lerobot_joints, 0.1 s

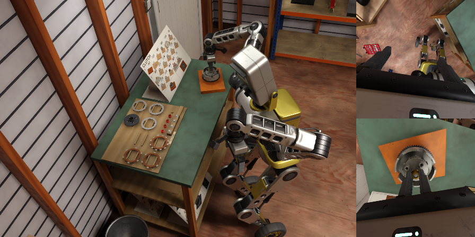R joints 56 139 -85 107 110 -66 156, 82 -600 122, 0 0 -100, 19 98 0, 16. L joints 7 143 28 94 -30 109 -154, 283 287 466, 0 0 -100, 0 -100 0, 110. Torso joints 368. Base. Camera 573 967 1527, -10 -66 -75, -96 26 -10
{"right_j1.pos": 56.3, "right_j2.pos": 139.1, "right_j3.pos": -85.1, "right_j4.pos": 107.2, "right_j5.pos": 110.3, "right_j6.pos": -66.4, "right_j7.pos": 155.6, "right_grip.pos": 15, "left_j1.pos": 6.7, "left_j2.pos": 142.5, "left_j3.pos": 28.1, "left_j4.pos": 94.1, "left_j5.pos": -30.5, "left_j6.pos": 109.2, "left_j7.pos": -153.8, "left_grip.pos": 100, "t1.pos": 367.6, "forward.pos": 0.0, "left.pos": 0.0, "turn_left.pos": 0.0}

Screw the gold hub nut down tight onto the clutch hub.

{"right_j1.pos": 56.3, "right_j2.pos": 139.1, "right_j3.pos": -85.1, "right_j4.pos": 107.2, "right_j5.pos": 110.3, "right_j6.pos": -66.4, "right_j7.pos": 155.6, "right_grip.pos": 24, "left_j1.pos": 6.7, "left_j2.pos": 142.5, "left_j3.pos": 28.1, "left_j4.pos": 94.2, "left_j5.pos": -30.5, "left_j6.pos": 109.2, "left_j7.pos": -153.8, "left_grip.pos": 100, "t1.pos": 367.6, "forward.pos": 0.0, "left.pos": 0.0, "turn_left.pos": 0.0}
